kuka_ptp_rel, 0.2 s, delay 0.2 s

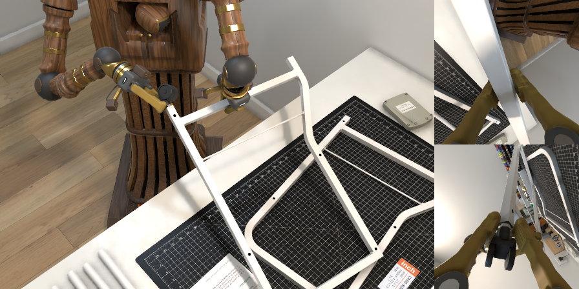R joints 32 13 133 128 17 54 154, 441 88 1009, 62 77 -14, -61 36 -70, 21. L joints 144 -7 -13 101 17 -70 104, 392 250 976, -40 -11 -91, -76 -52 39, 9. Torso joints 349. Camera 1299 252 1878, -65 -2 -76, -5 100 1

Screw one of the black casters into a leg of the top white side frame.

R: PTP_REL {A1 0.02, A2 -0.02, A3 -0.01, A4 0.09, A5 -0.04, A6 0.12, A7 0.02}
R: GRIP(27.1)
L: PTP_REL {A1 0.05, A2 0.03, A3 -0.02, A4 0.08, A5 -0.01, A6 0.04, A7 -0.04}
L: GRIP(0.0)
